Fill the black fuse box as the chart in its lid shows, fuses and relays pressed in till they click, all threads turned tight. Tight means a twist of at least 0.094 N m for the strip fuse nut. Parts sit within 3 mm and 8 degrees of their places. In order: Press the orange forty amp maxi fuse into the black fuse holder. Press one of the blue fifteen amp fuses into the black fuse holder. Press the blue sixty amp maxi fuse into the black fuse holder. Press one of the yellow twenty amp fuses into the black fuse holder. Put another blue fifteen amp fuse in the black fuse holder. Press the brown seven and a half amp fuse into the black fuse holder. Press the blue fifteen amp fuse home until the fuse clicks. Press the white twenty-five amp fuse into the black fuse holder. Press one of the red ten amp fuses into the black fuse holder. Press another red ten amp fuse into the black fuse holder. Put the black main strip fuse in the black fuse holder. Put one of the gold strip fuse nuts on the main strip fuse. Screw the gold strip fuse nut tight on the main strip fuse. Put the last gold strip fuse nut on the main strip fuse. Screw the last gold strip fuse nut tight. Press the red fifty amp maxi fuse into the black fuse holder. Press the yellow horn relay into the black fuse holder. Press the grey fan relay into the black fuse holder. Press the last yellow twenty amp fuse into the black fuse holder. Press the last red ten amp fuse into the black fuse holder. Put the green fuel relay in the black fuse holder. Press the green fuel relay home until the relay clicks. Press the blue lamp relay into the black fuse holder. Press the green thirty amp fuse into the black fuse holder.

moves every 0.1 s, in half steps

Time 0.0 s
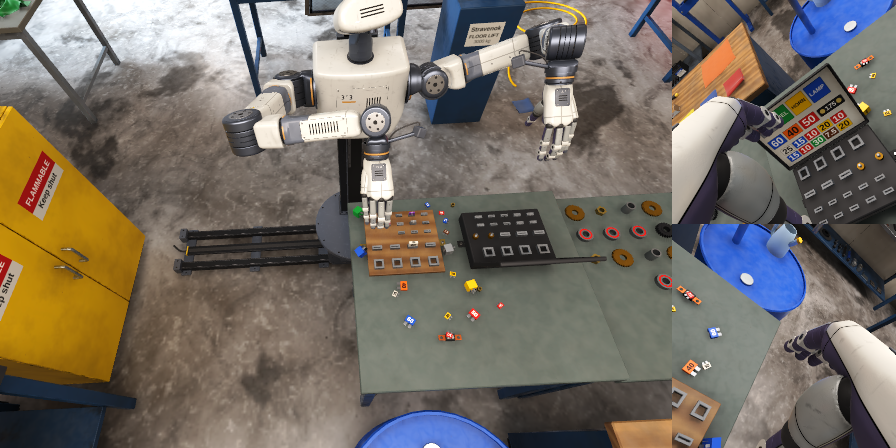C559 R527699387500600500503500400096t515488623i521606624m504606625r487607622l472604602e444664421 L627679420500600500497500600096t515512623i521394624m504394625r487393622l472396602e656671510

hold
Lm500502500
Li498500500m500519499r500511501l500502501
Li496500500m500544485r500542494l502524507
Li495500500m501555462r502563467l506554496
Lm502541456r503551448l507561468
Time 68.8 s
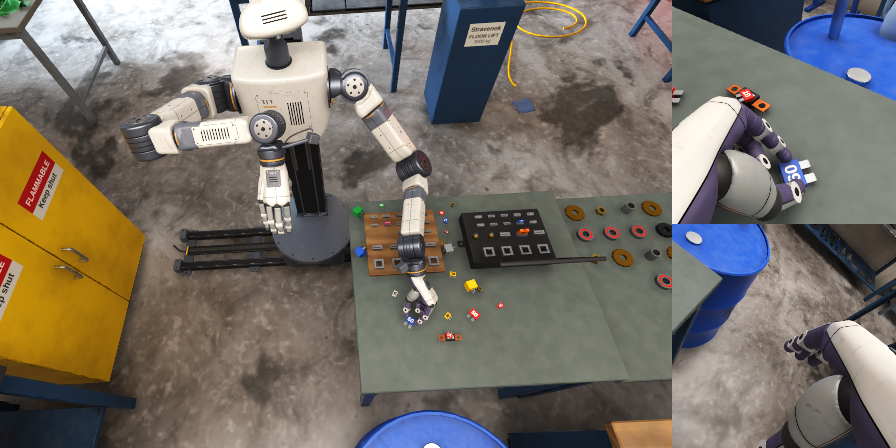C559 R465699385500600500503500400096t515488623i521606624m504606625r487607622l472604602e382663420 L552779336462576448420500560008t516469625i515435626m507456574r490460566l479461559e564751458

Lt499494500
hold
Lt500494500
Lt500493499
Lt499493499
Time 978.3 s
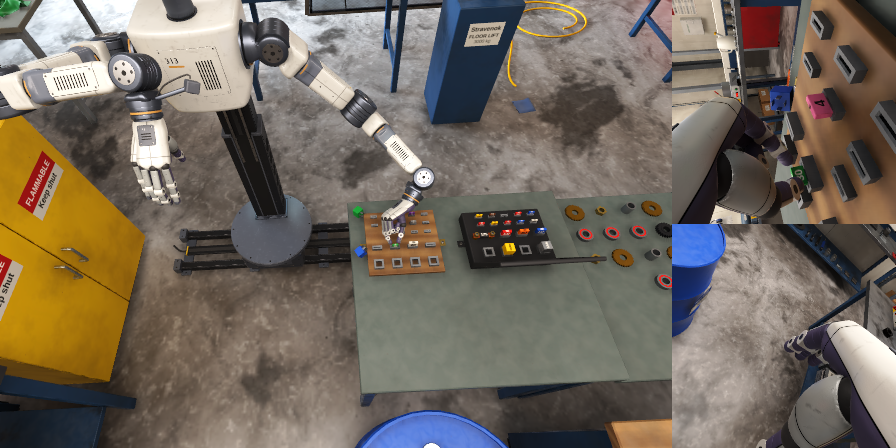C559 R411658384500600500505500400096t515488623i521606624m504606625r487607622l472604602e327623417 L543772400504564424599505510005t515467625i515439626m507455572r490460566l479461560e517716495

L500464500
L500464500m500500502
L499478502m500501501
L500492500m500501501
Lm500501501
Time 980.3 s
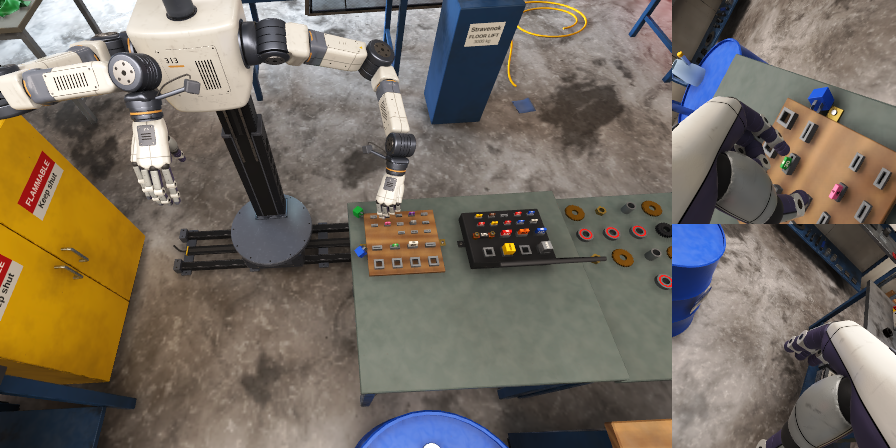C559 R411658384500600500505500400096t515488623i521606624m504606625r487607622l472604602e327623417 L537752418514599496538499592023t515480625i515427626m506457574r490460566l479461559e532689520

L493488520509436486500e493500528
L497490519500436482500e473538529
L500490516495438478500
L502492517492438478500
L502494517489438475500
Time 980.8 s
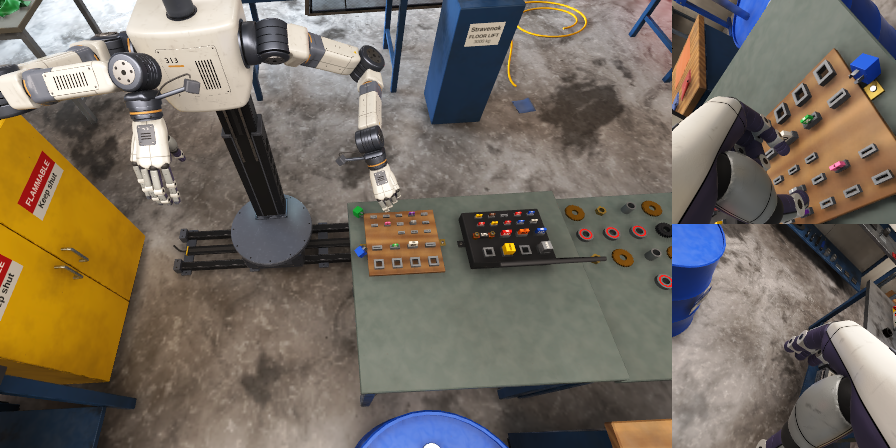C559 R411658384500600500505500400096t515488623i521606624m504606625r487607622l472604602e327623417 L537749423530595506481499598023t515480625i515427626m506457574r490460566l479461559e525698526

L502494517488438474500
L500494516486440473500
L499494517483442473500
L496496517479442472500
L492500519474444475500e436562483
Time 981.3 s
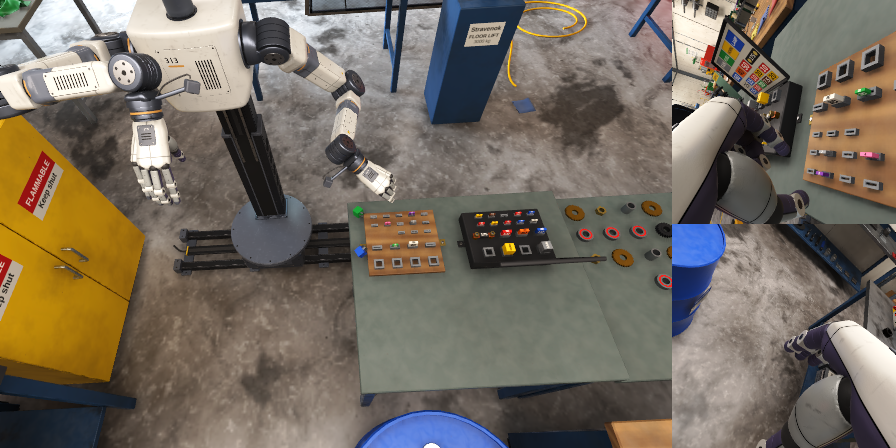C559 R411658384500600500505500400096t515488623i521606624m504606625r487607622l472604602e327623417 L537747428546588512435524572023t515480625i515427626m506457574r490460566l479461559e509718523

L486506520467448477500e432554491
L481514520461454481500e425550500
L475522521455456486500e420544506
L468526520450460492500
L463528519446464496500
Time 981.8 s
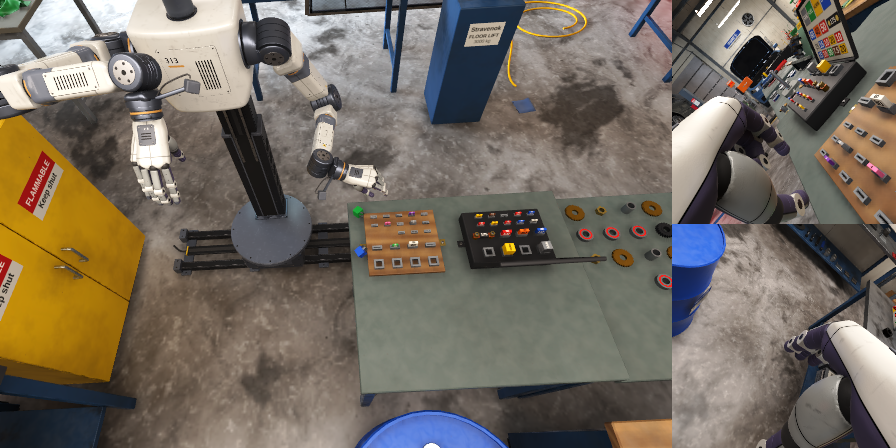C559 R411658384500600500505500400096t515488623i521606624m504606625r487607622l472604602e327623417 L530752433554584498419553525023t515480625i515427626m506457574r490460566l479461559e489731523

L462532521443466500500
L462532521443468502500e426518517
L463532519444470505500e453508513
L463534519443468510500e485500508
L463534519443468512500e494498508
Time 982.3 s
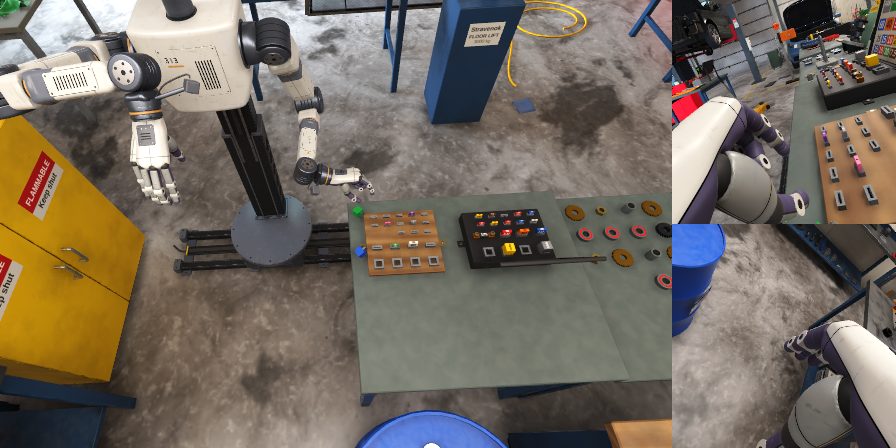C559 R411658384500600500505500400096t515488623i521606624m504606625r487607622l472604602e327623417 L520760437556578471417549472023t515480625i515427626m506457574r490460566l479461559e474734527

L463534519443470512500e495498509
L463534519443472515500e495498509
L465532517446474518500e493498512
L473532514462482515500e484500510
L482534509474488509500
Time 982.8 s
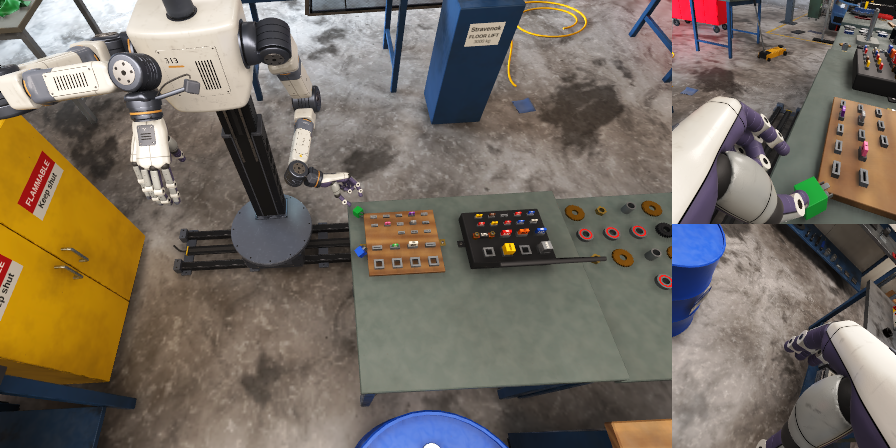C559 R411658384500600500505500400096t515488623i521606624m504606625r487607622l472604602e327623417 L511769440556567451423519439023t515480625i515427626m506457574r490460566l479461559e471734529

L492522504488494505500
hold
hold
hold
L508510491493496502500
L515520479486494507500
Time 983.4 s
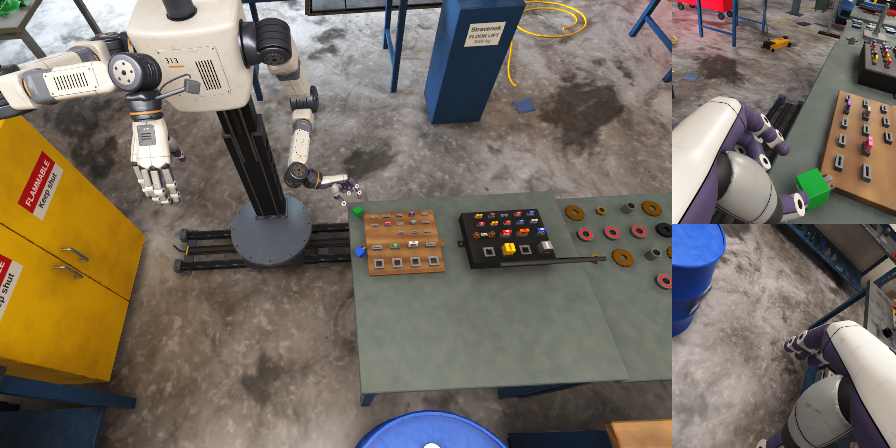C559 R411658384500600500505500400096t515488623i521606624m504606625r487607622l472604602e327623417 L511771440556565449425514436023t515480625i515427626m506457574r490460566l479461559e469734529

L517528470482492509500
L517534470481492510500
L511532481
L504524495496498502500
L500514500
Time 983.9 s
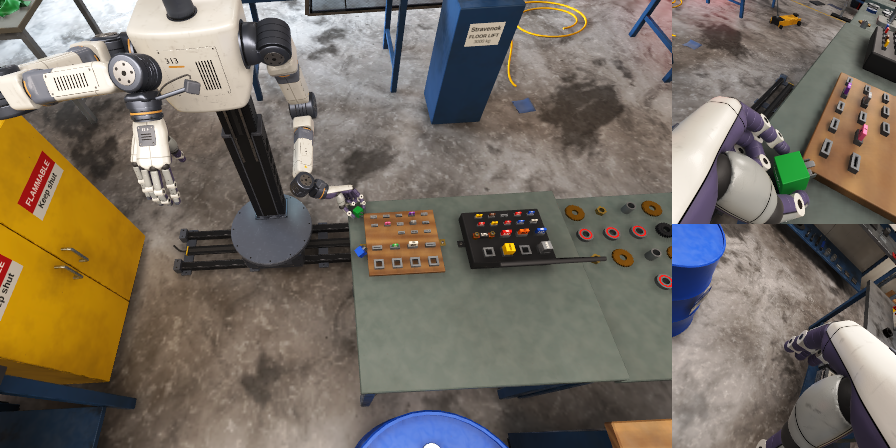C559 R411659384500600500505500400096t515488623i521606624m504606625r487607622l472604602e327623417 L514779434555562444428502431023t515480625i515427626m506457574r490460566l479461559e467737524

hold
hold
Lt500494500i500507500
hold
Li500507500
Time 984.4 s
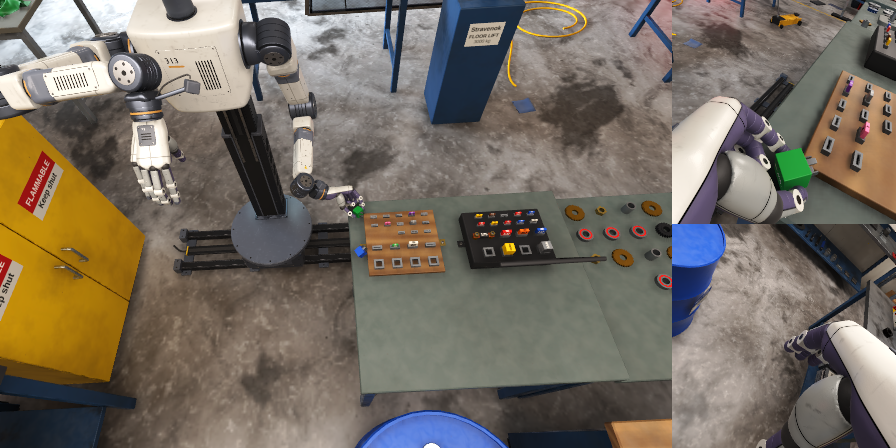C559 R411658384500600500505500400096t515488623i521606624m504606625r487607622l472604602e327623417 L514779434555562444428502431015t515475625i516433626m506457574r490460566l479461559e467737523

Lt500495500i500507500
Lt500500499i500503499
Lt500494499i500507498m500500499r500500499
L500500500t501488497i501512496m500500497r500500497l500500497
Lt502484496i502514496l501500497
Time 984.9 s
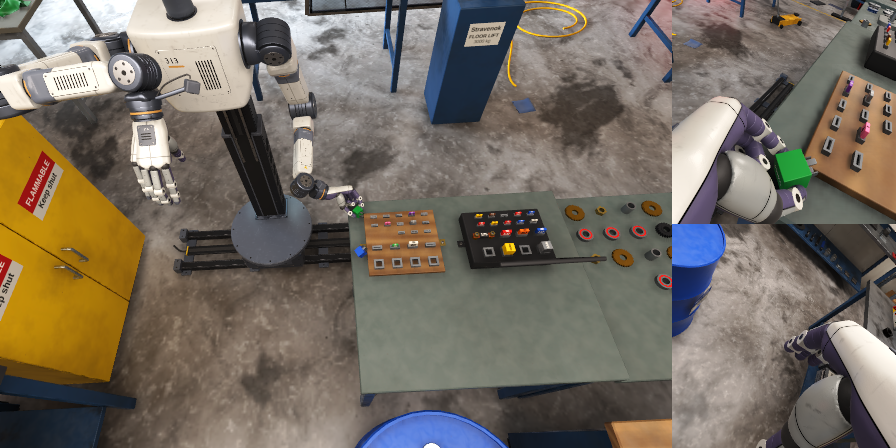C559 R411658384500600500505500400096t515488623i521606624m504606625r487607622l472604602e327623417 L514779434555562444428502431013t515474624i515436626m506456573r490460564l479461558e467737523

L500498500m500500497r500500497
L500490500t501484496i502515496m500500497r500500497l501499498
L500480500t501485496m500500497l500500498e507498504
L500470500i502515495m500500497r500500497l500500498e509496505
L500464500m500500497r500500497l500500498e506498505
